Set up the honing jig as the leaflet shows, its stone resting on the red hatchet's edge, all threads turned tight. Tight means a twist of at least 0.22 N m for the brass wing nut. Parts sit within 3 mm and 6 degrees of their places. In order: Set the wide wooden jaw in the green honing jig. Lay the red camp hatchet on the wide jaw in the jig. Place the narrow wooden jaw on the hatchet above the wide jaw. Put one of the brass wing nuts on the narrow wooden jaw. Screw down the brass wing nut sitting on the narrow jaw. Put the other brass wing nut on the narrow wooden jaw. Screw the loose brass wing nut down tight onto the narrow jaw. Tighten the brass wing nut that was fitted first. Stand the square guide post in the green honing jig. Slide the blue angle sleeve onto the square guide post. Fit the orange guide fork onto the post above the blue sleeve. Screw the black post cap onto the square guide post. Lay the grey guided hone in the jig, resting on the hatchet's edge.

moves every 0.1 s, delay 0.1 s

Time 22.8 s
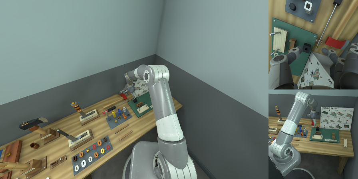C547 R485695410498600501419498558065t500452676i530621660m500540678r470621660e523568337

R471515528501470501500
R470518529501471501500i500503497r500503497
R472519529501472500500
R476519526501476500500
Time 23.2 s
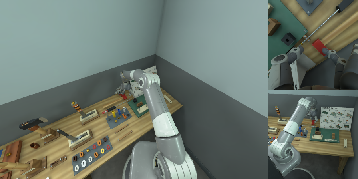C547 R473701421497600499402498521062t500455676i530625657m500541678r470625657e517586345

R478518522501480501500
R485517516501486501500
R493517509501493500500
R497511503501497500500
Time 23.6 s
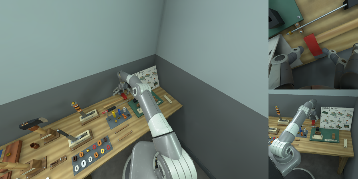C547 R464710431497600498401497489062t500456676i530625657m500541678r470625657e509608348

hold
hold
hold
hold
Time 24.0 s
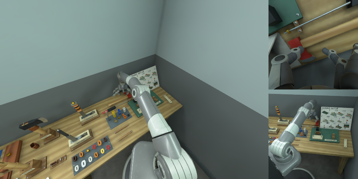C547 R463712431498600499401497488062t500456676i530625657m500541678r470625657e508612348

R500500500
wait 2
R501500494501507500500t500505500m500495500
R502499486501515500500
R504496479501522500500t500505500
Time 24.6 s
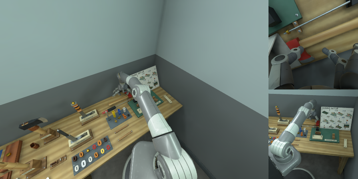C547 R464713430498600500400498492061t500456676i530625657m500540678r470625657e509609348

R504496474501527500500i500499501m500496500r500499501
R501497476501531500500t500508498i500494505m500489498r500494505
R498498482500533500500t500503500i500499501m500497500r500499501
R496498489500534500500t500501500i500501499m500502500r500501499
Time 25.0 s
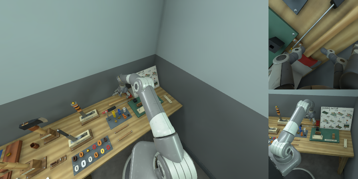C547 R465711421498600503405497532049t500461676i530624658m500534678r470624658e510593346

R496498493501534500500t500498501m500506501
R495498494501534499500
R496499495500533499500
R495499496500533499500
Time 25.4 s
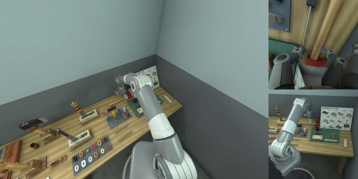C547 R463711417500600504434497575049t500463676i530624657m500535678r470624657e505588342

R495498496500534499500
R496498496501534499500
R496499496501533499500
R496499496500533499500
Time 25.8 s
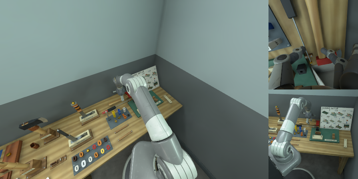C547 R461710415504600504481497598050t500462676i530624657m500536678r470625657e499588339

R496499496499533499500
R497499497499533499500
R497499497500533499500
R497499498500533499500
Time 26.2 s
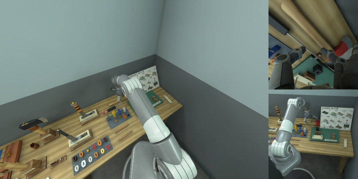C547 R459710413506600501526498597050t500462676i530624657m500536678r470625657e493590337

R497499498499533499500
R497499499499533499500
R496500500499534499500
R495499501499534500500
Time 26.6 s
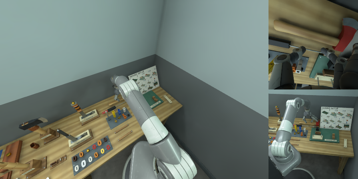C547 R458709412507600496570498571050t500462676i530624657m500536678r470625657e489593336

R495499502499533500500
R495499503499533500500
R494500503498533500500
R494500504498533500500
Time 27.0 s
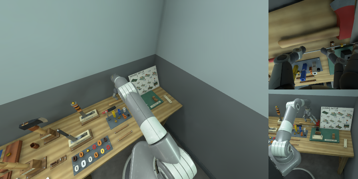C547 R455709413504600491598498520050t500462676i530625657m500536678r470625657e488598336

R495499504499533500500
R495499503499533501500
R495499503499533501500
R495499504499534500500
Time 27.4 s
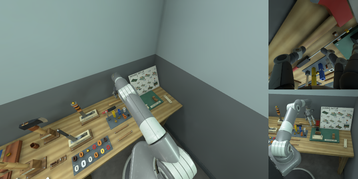C547 R453709414498599488595498469050t500462676i530625657m500536678r470625657e488603338

R495499503499533500500
R495500502499531500500
R496502503499528500500
R497509502499519500500
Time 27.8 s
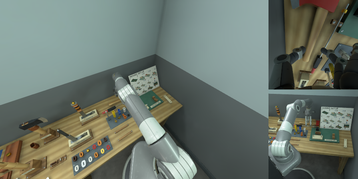C547 R451708416493599489572497431050t500462676i530625657m500536678r470625657e487604337

R498514501500509500500
R499510500
hold
R500499499500500501500
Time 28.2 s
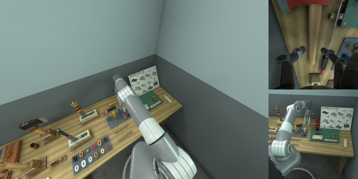C547 R449713416490599490553496415050t500462676i530625657m500536678r470625657e487607337

hold
hold
hold
hold
R501507501
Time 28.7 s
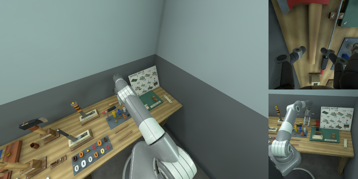C547 R449713416490599490553497415050t500462676i530625657m500536678r470625657e487606337

R501513501500501500500
R500518500
R499517500
R501516500
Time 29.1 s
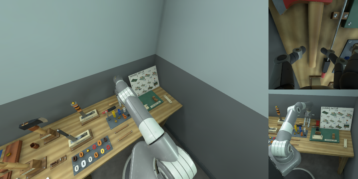C547 R449719416490599490552497415050t500462676i530625657m500536678r470625657e487610338

R501512501
R500507500
hold
Rt500498500
